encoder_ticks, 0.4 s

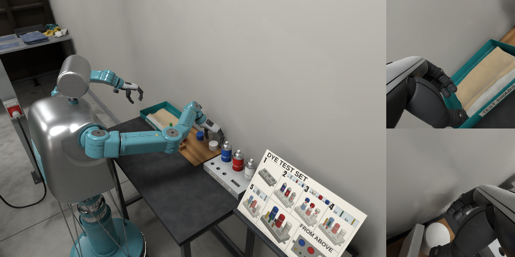R joints 83 21 -76 63 36 -91 104, 670 -239 70, 12 6 -99, 47 -88 0, 62, tips 15 8 124, 22 85 126, 4 86 126. L joints 85 66 -68 138 54 -81 65, 460 230 191, 14 -1 -99, -99 9 -14, 33, tips 15 -23 124, 21 -71 125, 4 -71 125. Torso joints 290. Base. Camera -149 -1219 1038, 47 67 -57, 80 -60 -4
2989,2288,1180,2761,2457,1008,3227,62,15,8,124,22,85,126,4,86,126,3021,2799,1272,3615,2657,1123,2789,33,15,-23,124,21,-71,125,4,-71,125,290,0,0,2048

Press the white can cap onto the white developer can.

2950,2265,1173,2716,2431,1055,3240,63,15,8,124,22,86,126,4,86,126,3020,2800,1272,3615,2657,1124,2789,33,15,-23,124,21,-70,125,4,-71,125,290,0,0,2048
